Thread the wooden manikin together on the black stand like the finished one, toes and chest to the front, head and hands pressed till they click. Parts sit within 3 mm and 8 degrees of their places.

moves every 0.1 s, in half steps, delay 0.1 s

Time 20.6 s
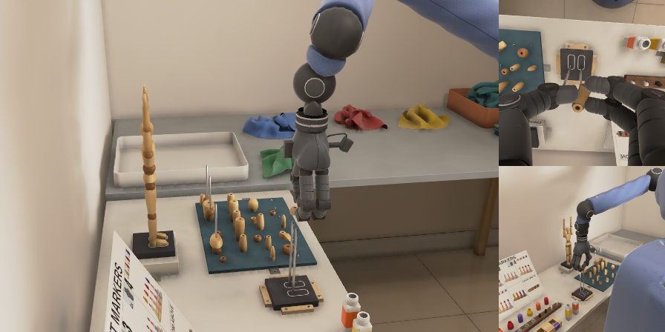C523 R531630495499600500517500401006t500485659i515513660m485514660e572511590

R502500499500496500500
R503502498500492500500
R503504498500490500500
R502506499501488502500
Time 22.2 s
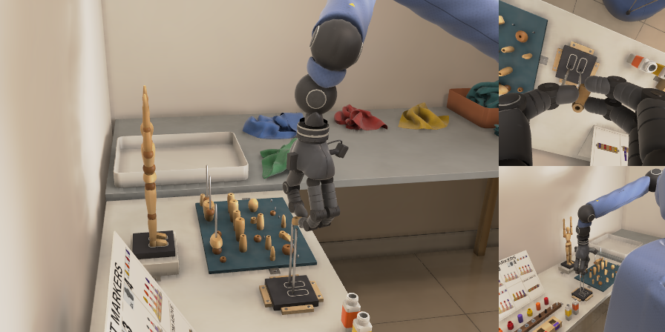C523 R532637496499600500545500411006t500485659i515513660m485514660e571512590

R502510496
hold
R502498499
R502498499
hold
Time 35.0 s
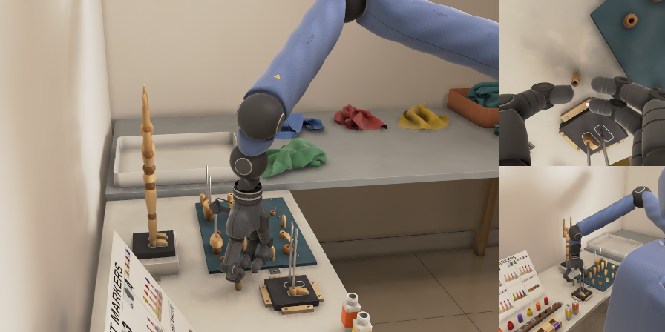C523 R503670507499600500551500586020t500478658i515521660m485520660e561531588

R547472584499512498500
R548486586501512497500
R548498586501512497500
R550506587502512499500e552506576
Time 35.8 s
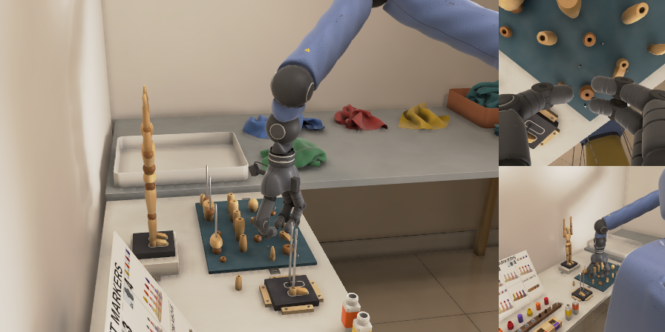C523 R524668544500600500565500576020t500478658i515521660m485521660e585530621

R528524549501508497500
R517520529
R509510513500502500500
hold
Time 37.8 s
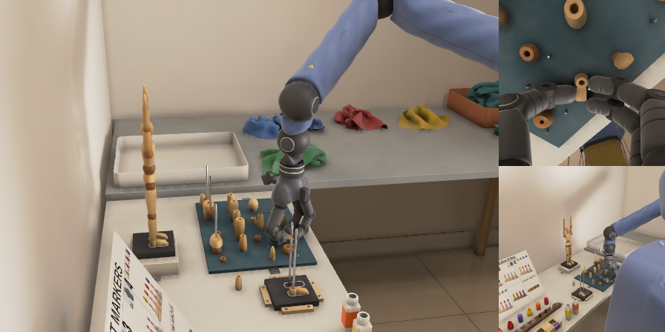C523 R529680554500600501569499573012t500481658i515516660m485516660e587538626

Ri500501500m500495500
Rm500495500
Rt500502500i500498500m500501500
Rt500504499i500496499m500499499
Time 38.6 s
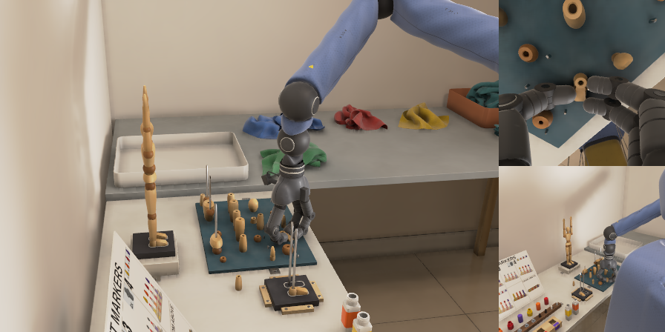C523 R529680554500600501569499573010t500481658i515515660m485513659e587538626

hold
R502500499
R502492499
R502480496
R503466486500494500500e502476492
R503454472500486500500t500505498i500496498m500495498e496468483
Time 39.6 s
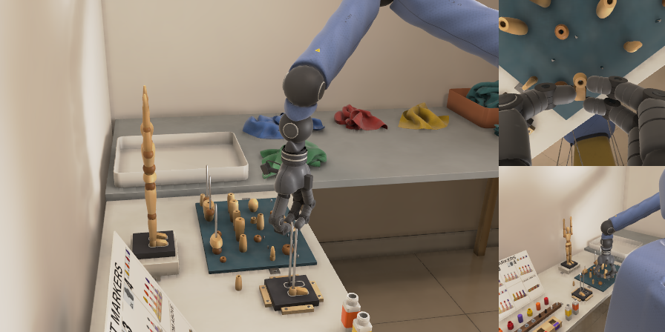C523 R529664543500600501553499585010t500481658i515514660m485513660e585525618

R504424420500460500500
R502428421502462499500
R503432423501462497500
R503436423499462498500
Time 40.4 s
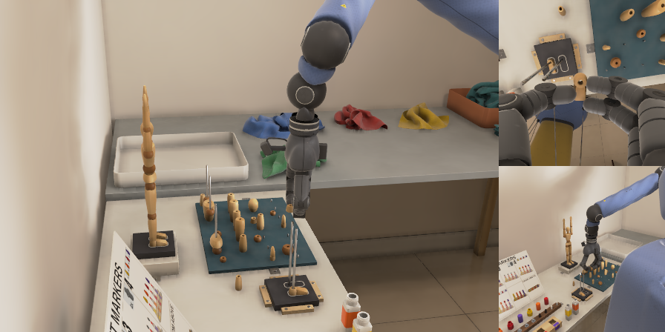C523 R530636511499600501498499600010t500481658i515514660m485513660e579503594

R503490454499478498500
R502506474499488498500
R500508490
R499502496
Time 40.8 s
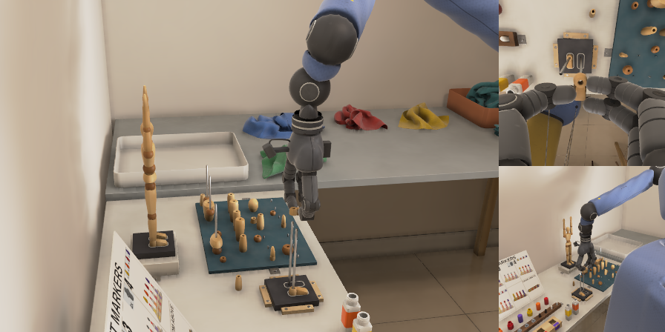C523 R530635502500600501484499599010t500481658i515514660m485513660e576503589

hold
hold
R503504501500496500500
R502510503500492500500
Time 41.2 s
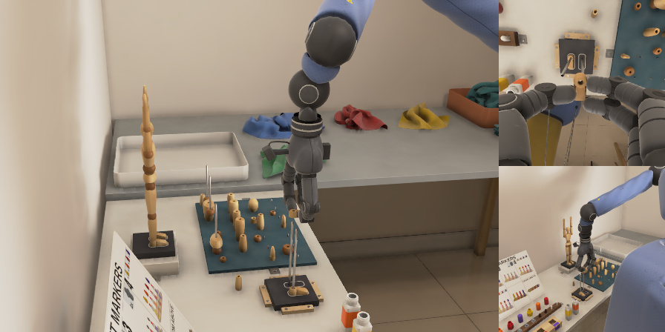C523 R530636502500600501482499598010t500481658i515514660m485513660e576503589

R502514503501494502500
R501514502501496502500
R502512499
R501512497
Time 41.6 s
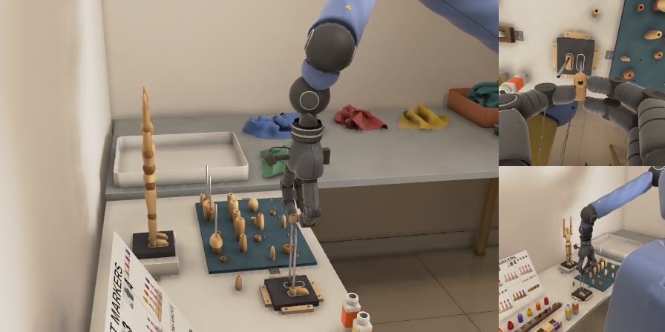C523 R530639503500600501479499598010t500481658i515514660m485513660e575505590

R501518497
R501528497
R501540497e483524497
R503550498
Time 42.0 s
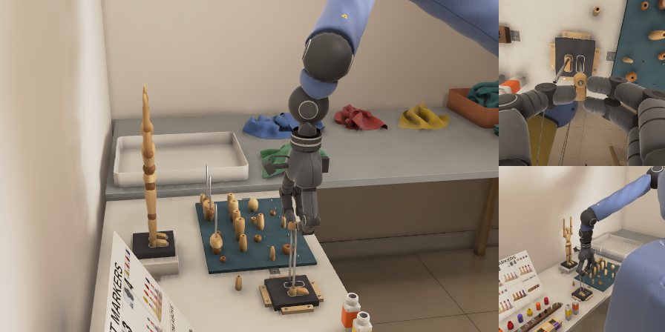C523 R530645504500600501479499598009t500482658i515514660m485513660e573508589

R503554498
R501554497
R501552497
R502546499
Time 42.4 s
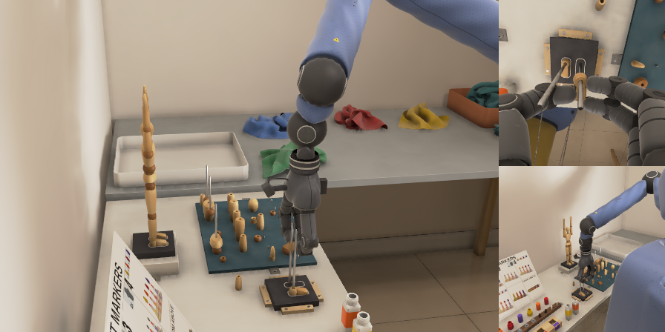C523 R530657503500600501479499598009t500482658i515514660m485513660e568516588

R503536498
R501522497
Rm500494497
Rt500503499i500497499m500496497
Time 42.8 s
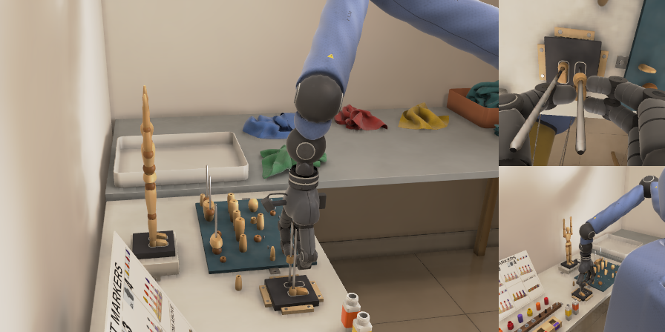C523 R530663504500600501479499598009t500482658i515514660m485513660e566520588

R503498498t500501500i500499500m500499499
Rt500499500i500501500m500501500
Rt500498500i500502500m500502500
Rt500498500i500502500m500502500
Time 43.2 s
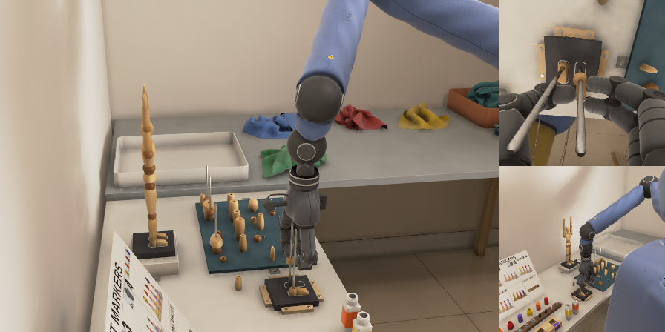C523 R530663503499600501479499598012t500481659i515515660m485514661e566520588

hold
Rt500501500i500502500m500503500
Rt500501500
Rt500498500i500504500m500505500
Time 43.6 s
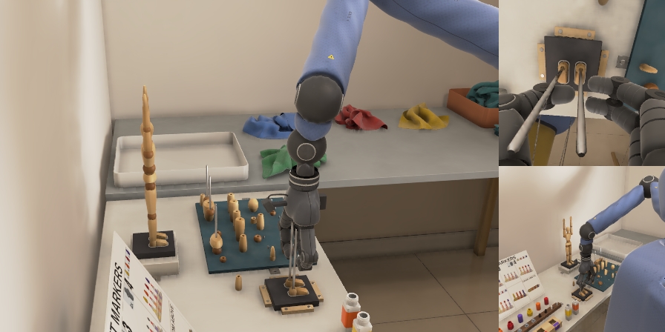C523 R530663503499600501479499598014t500480658i515517660m485517660e566520588

R504498499
R509498499
hold
hold
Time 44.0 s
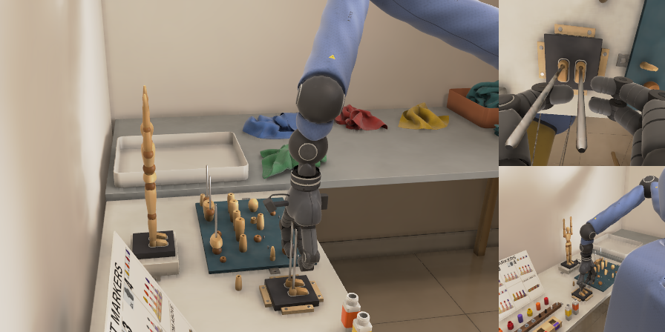C523 R531663504499600501479499598020t500478659i515520660m485520661e566520589

R502498499
hold
R502494499
R501478497e508484502
R501456497
R503430498
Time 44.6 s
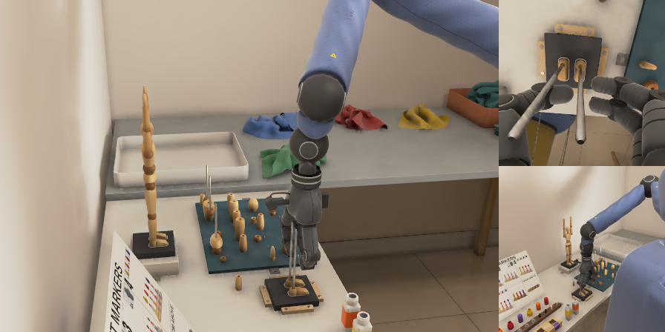C523 R531661504499600501479499598020t500478659i515521660m485520661e568517589

R502412499
R502416499
R500428500t500499500i500501500m500501500e528458505
R493448514501502497500e525470512
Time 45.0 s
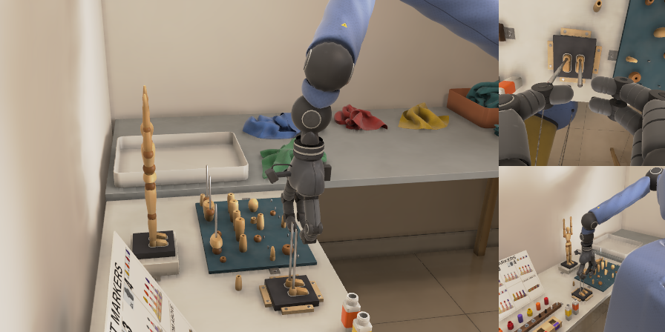C523 R531643504499600501479499598020t500478659i515521660m485520661e575506590

R483466536499508498500e525486526
R471480561500514500500e526500542
R461488582500518500500e529508550
R456496592500520500500
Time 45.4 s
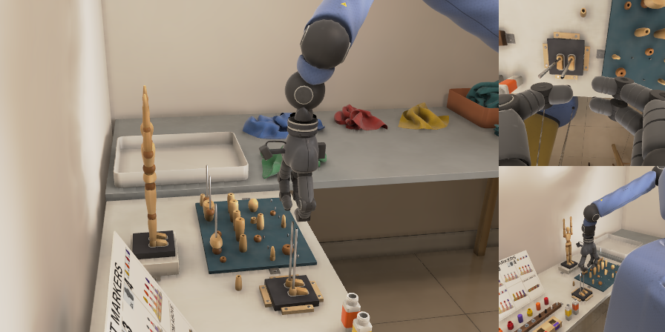C523 R526637514500600501486499599022t500477659i515521661m485521661e581505598

R458502594500520500500
R456506592502520499500
R456510592503522501500
R456514595501522502500
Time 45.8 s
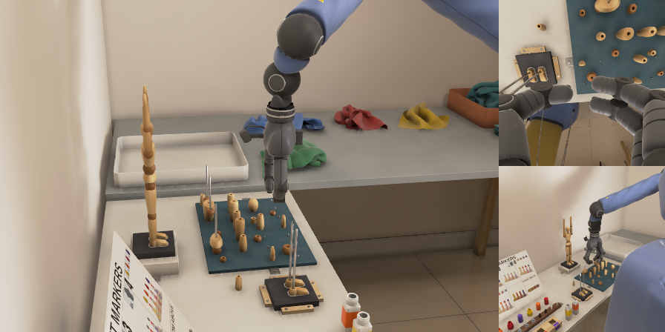C523 R517638535501600500502500600022t500477659i515521661m485521661e586509609

R458518594501520502500e514524534
R458520594501520502500e510524529
R456522592501520502500e506528527
R457524590501520502500e502550535
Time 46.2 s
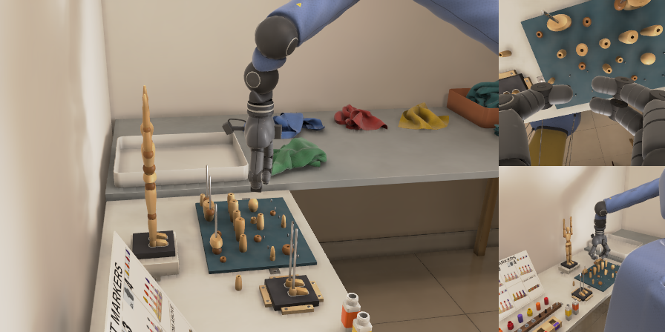C523 R507643556501600500517500599022t500477659i515521661m485521661e589514616

R458530591501522502500e500566539
R460536587501520502500e497560531
R461542585501518502500
R466548574501516502500
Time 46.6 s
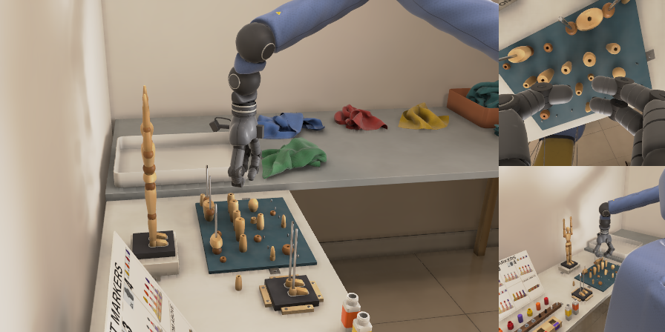C523 R498651576501600499532500595022t500477659i515521661m485521661e589526623

R471554561501514502500
R481550540501510502500
R491538518e489540505
R498518504e493528504
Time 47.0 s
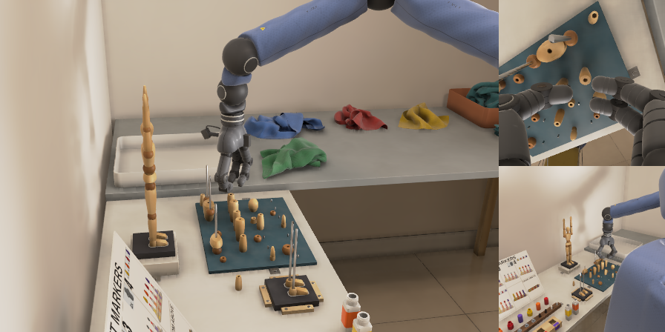C523 R493662588501600499540501591022t500477659i515521661m485521661e587534624

Re497514502
hold
hold
R499508496503502501500
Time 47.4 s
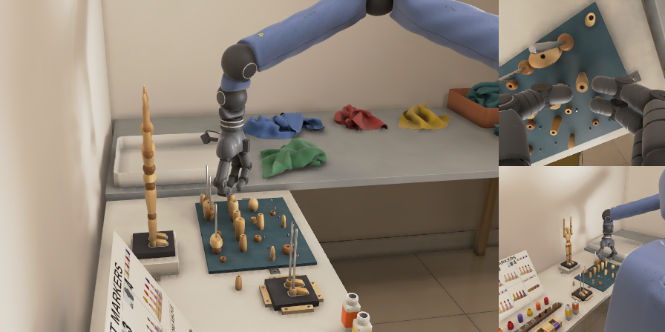C523 R493664588500600499540500592022t500477659i515521661m485521661e587535625

R497520495
R498526497
R501526497
R502522496
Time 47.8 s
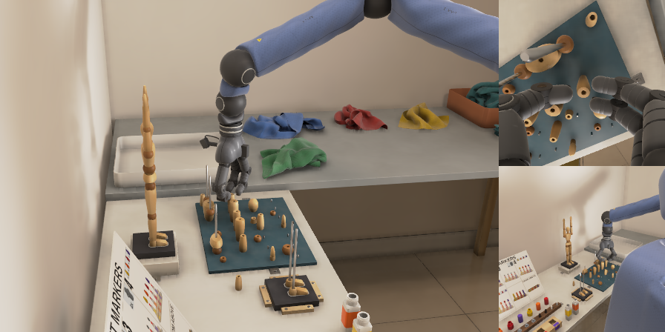C523 R492669588500600500541499591022t500477659i515521661m485521661e585538624

R502514496
R501504497
hold
Rt500505500i500495499m500495499
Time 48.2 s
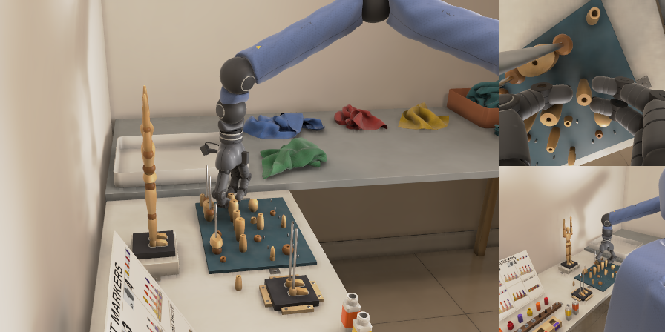C523 R492672588500600500541499591022t500477659i515521661m485521661e585540624

Rm500494499
Rt500505500i500495500
Rt500504500i500495500m500495500
Ri500495500m500495500
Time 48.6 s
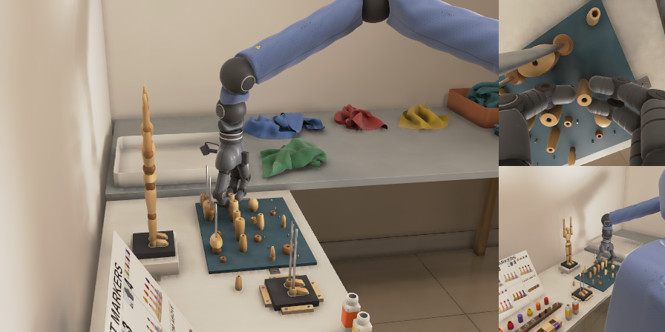C523 R492672588500600500541499591012t500482659i515517660m485516660e585540624

Rt500498500i500495500m500500501
Rt500500499i500499499m500500499
Rt500502498i500499499m500499499
Rt500505497i500499498m500497498
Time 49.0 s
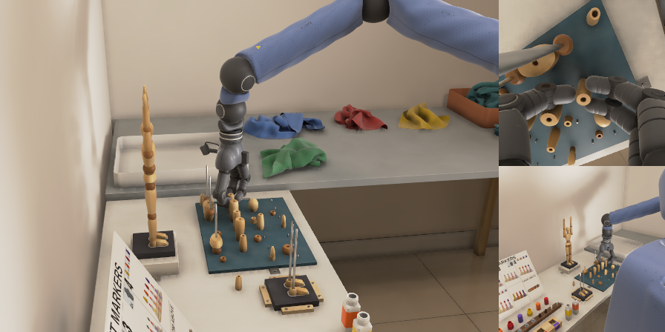C523 R492672588500600500541499591011t500481659i515514660m485515660e585540624

Rt500503498i500499499m500498499
Rt500503499i500498499m500497499
hold
hold
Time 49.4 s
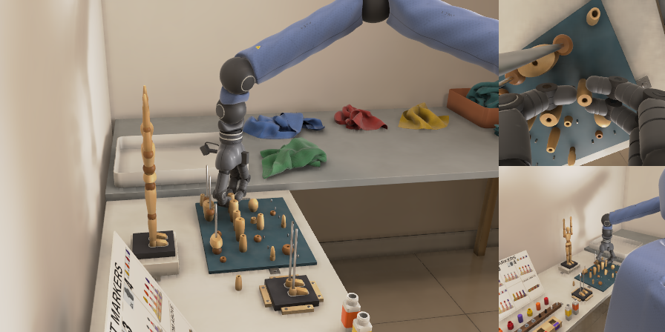C523 R492672588500600500541499591009t500483658i515514660m485514660e585540624

R502488499i500497499
R502478499t500503499m500497499
R502462496
R503450493500502500500
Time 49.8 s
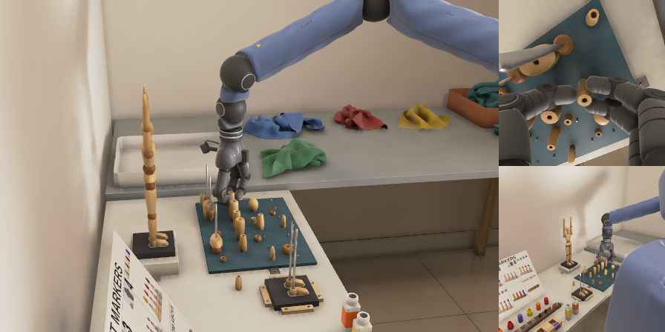C523 R492669588500600500541499591008t500483658i515514660m485514660e586537624

R510436479
R516426460500504500500
R523424438500506500500t500504499i500497499m500496499
R529434425502506499500m500496498
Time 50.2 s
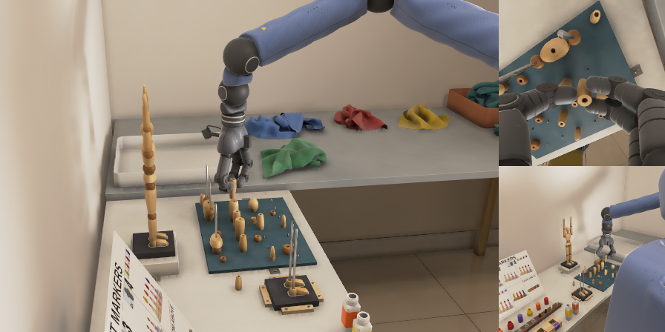C523 R494655582499600500543500590008t500483658i515514660m485514660e588530624

R533442413502506499500t500504498
R534450412501508497500m500495498e491472477
R536454408499508498500i500496498e489474476
R536460408499508498500e487480477
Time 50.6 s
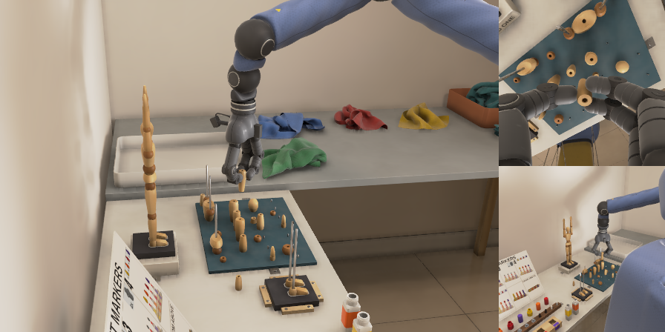C523 R501644564500600501548499588008t500484658i515514660m485514660e588523620

R537462405499508498500e485482474
R537464405499508498500e483478468
R537466405499508498500e486456454
R537468402499508498500e483456451
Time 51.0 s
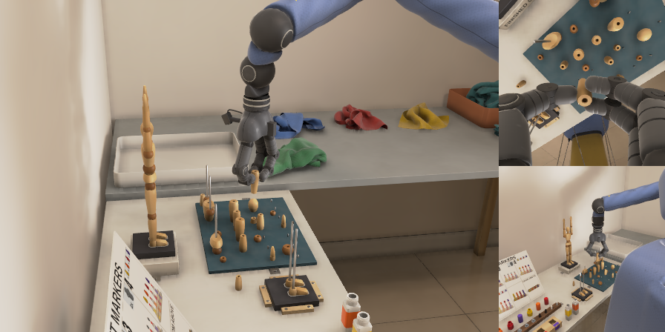C523 R509636544500600501553499585007t500484658i515513660m485514660e585515612

R539472404500508500500e481472457
R537474402500508500500e477484460
R537476402499508498500e475488456
R537480405499508498500e474492458
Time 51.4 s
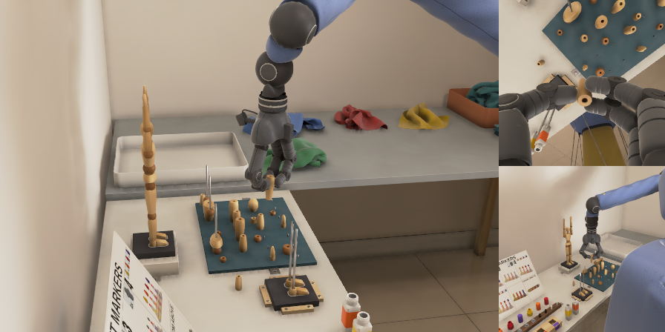C523 R516630523500600502558499581007t500484658i515513660m485514660e580509602

R535484406499508498500e474492458
R534490414499506498500
R526498434499504498500
R517504457497504499500
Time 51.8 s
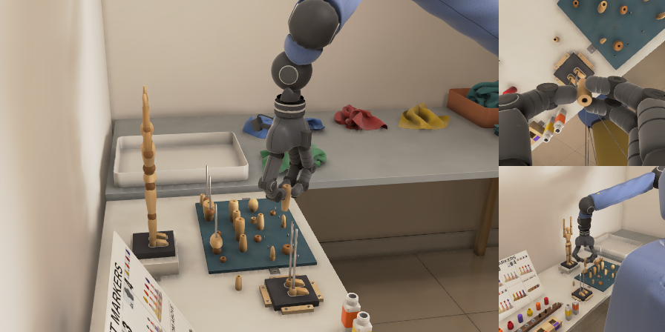C523 R524628504500600502563498578007t500484658i515513660m485514660e575507592

R508504480
R504500495500500500500
hold
hold
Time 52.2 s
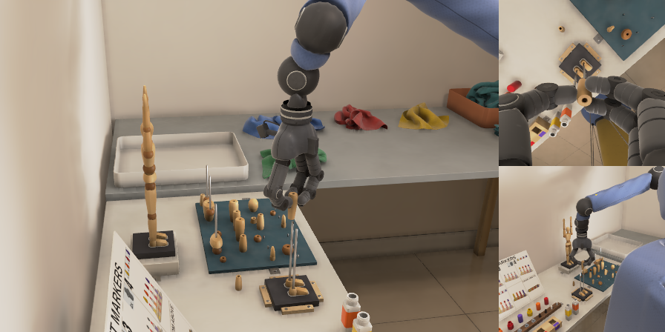C523 R525629501501600501564499577007t500484658i515513660m485514660e574508591

hold
hold
R503504498502500499500
R504508499503500498500
R504510499
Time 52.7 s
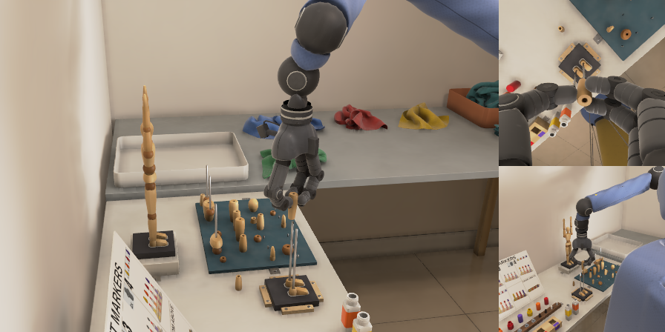C523 R525629501501600502564498577007t500484658i515513660m485514660e573509590

R503512498
R503514498
R502518499
R502528499
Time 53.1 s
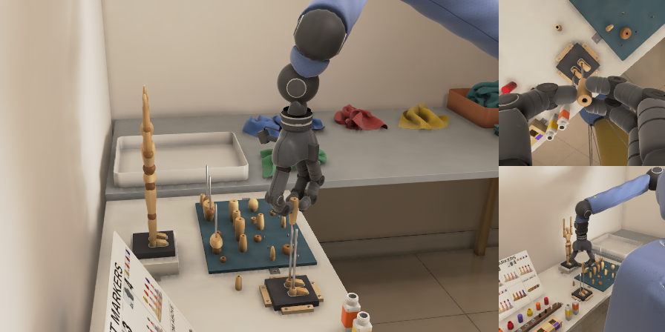C523 R526633501502600503564497577007t500484658i515513660m485514660e572511590

R501542497
R501550497
R501550497e482530495
R503552498
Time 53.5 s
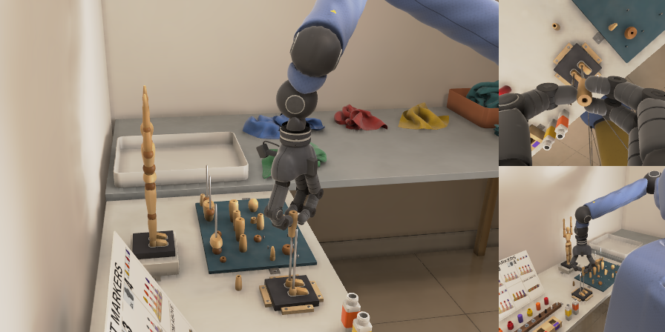C523 R526642501502600503564497577007t500484658i515513660m485514660e568517589

R503552498
R501550497
R501550497
R503548498
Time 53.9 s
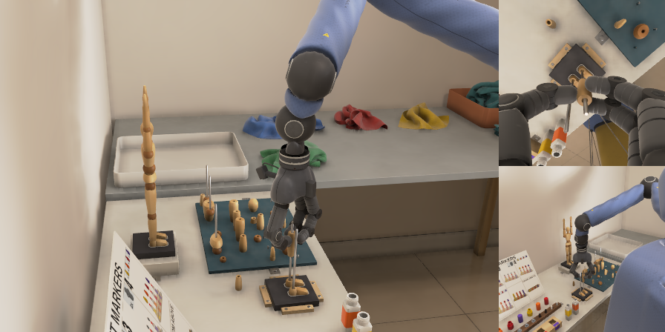C523 R526654501502600503564497577007t500484658i515513660m485514660e564524589

R503544498
R501532497
R501520497
Rt500504499i500498499m500495497
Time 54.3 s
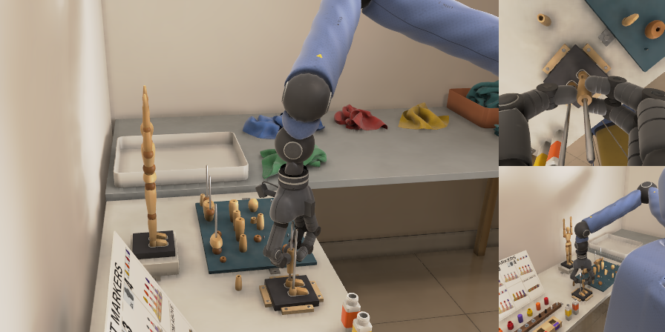C523 R526663501502600503564497577007t500484658i515513660m485514660e562530589

Rt500503499m500496497
Rt500501500i500499500m500499499
Rt500499500i500501500m500501500
Rt500498500i500502500m500502500
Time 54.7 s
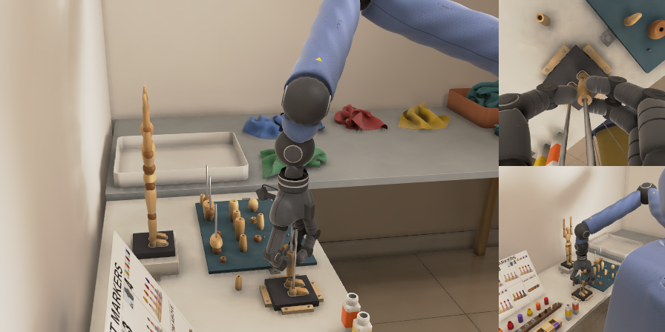C523 R526663501502600503564497577008t500483658i515513660m485514660e562530589

Rt500496500i500503500m500503500
Rt500495500i500504500m500504500
Rt500495500i500507500m500507500
Rt500497500m500505500
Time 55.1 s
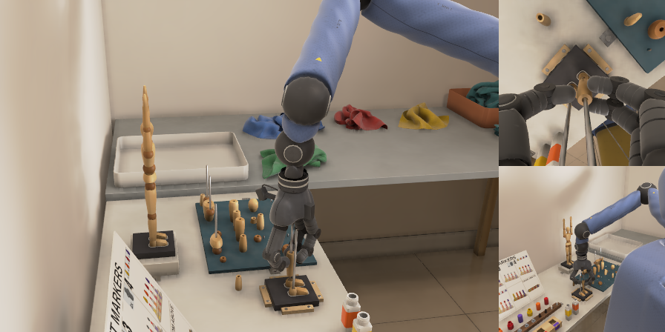C523 R526663501502600503564497577016t500479658i515517660m485518660e562530589

Ri500504500
hold
hold
hold
R498484508500504500500e508488504
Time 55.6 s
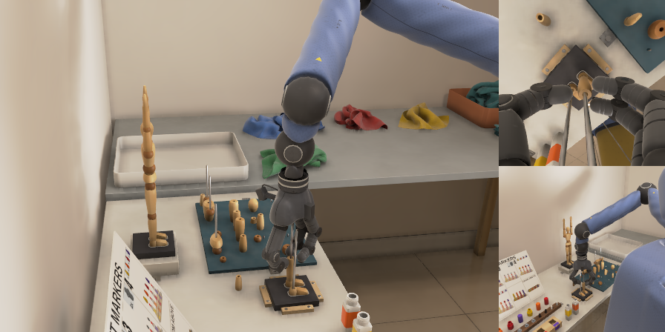C523 R526663501502600503564497577023t500477658i515522660m485522660e562530589

R491470523500508500500e516482516
R478464546501514502500
R468470567500522500500
R459476586498528501500
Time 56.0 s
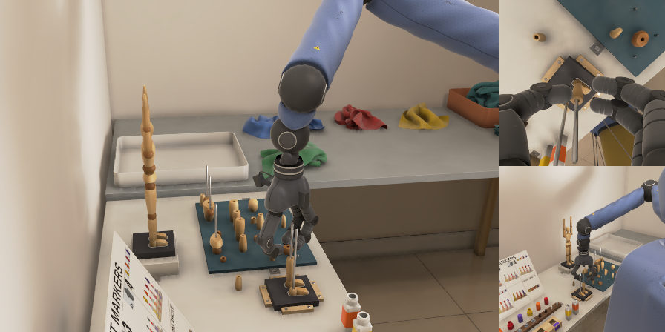C523 R521657511502600502572497570023t500477658i515522660m485522660e567526596

R457484590498528501500
R456488592501530502500e532506551
R455492591501530502500e530506545
R455494591501530502500e528514544
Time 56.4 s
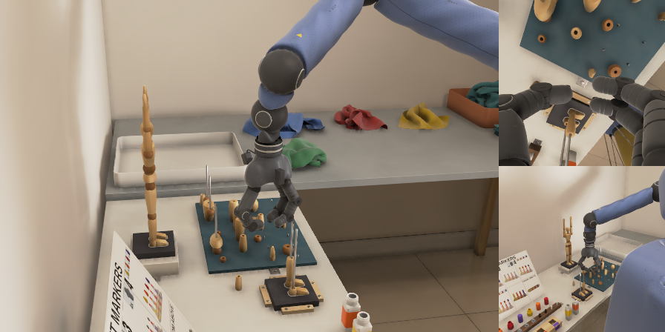C523 R512655531501600501585498552023t500477658i515522660m485522660e575527607

R456500592501530502500e525516541
R456506592499530503500e523518538
R458510591499530503500
R461518585501526502500
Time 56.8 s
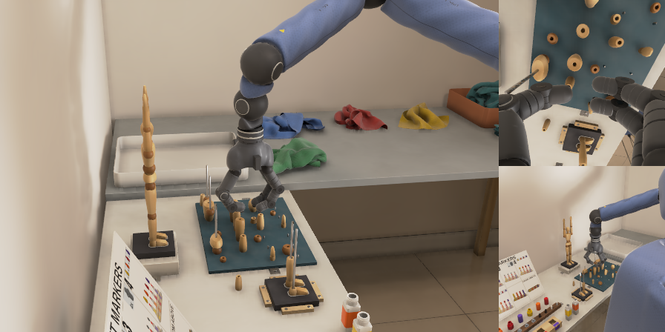C523 R502656552501600500595499532023t500477658i515522660m485522660e580531616

R465524572501522502500
R475528548501516502500
R487526528502510503500
R497514509
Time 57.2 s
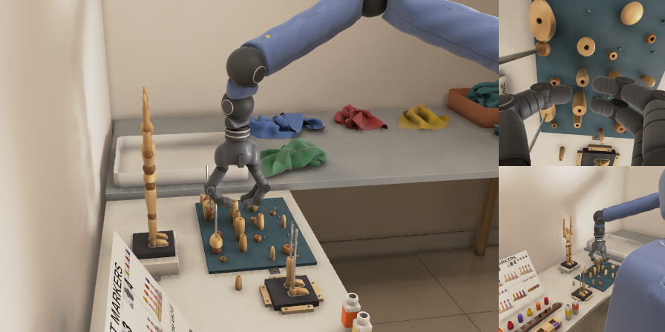C523 R496663564500600500598500519023t500477658i515522660m485522660e581536619

hold
hold
R502498496500500500500
R501500497
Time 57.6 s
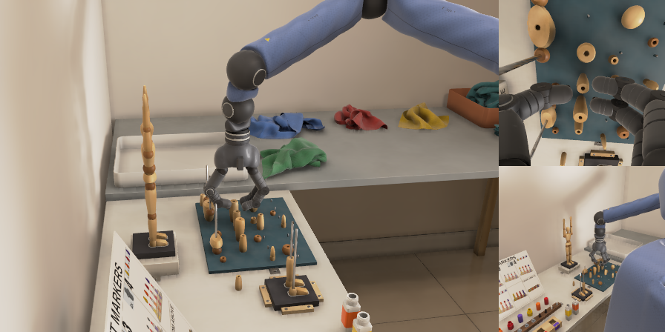C523 R496663564500600500598500519023t500477658i515522660m485522660e581536619

R501510497
R502522496
R502530496
R501528497
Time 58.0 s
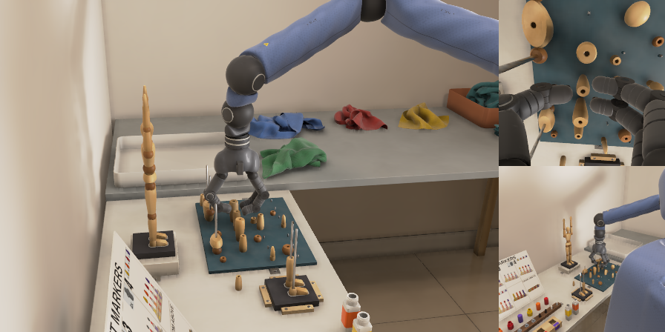C523 R496668564500600500598500519023t500477658i515522660m485522660e580539619

R502522499
R502514499
R501504497
Re498498497
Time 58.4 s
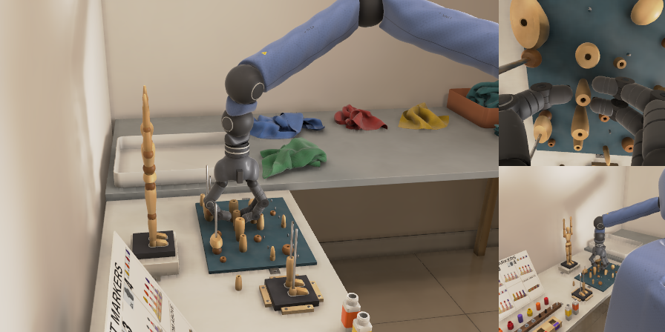C523 R496672564500600500598500519023t500477658i515522660m485522660e579542619

Rt500505500i500496500m500496500
Rt500506500i500495500m500495500
Ri500495500m500495500
Rt500504500i500495500m500495500
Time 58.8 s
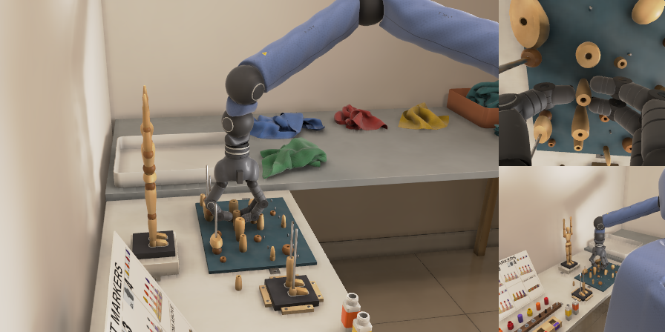C523 R496672564500600500598500519014t500482658i515518660m485518660e579541619

Ri500495500m500495500
Rt500499500i500495500m500495500
Ri500499499m500499499
Rt500501498i500499498m500499498
